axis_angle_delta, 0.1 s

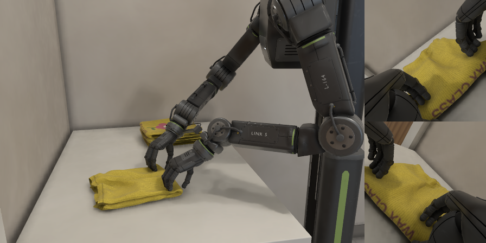R 437 77 25, 6 19 -98, 74 65 17, 31, tips 13 17 104, 18 61 105, 3 61 106, -11 62 102, -23 63 92. L 369 188 25, 20 -4 -98, -92 -35 -17, 31, tips 13 -17 104, 17 -61 105, 3 -61 105, -10 -62 103, -24 -64 91. Base. Camera 228 1048 464, 13 -95 -28, -99 -13 -2

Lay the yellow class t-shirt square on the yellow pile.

right position: 0.1 0.0 -0.3; gripper: 3.1; thumb: 0.0 0.0 0.0; index: 0.0 0.0 0.0; middle: 0.0 0.0 0.0; ring: 0.0 0.0 0.0; little: 0.0 0.0 0.0
left position: 0.0 0.0 -0.2; gripper: 3.1; thumb: 0.0 0.1 0.0; index: 0.0 0.0 0.0; middle: 0.0 0.0 0.0; ring: 0.0 0.0 0.0; little: 0.0 0.0 0.0
base: 0.0 0.0 0.0
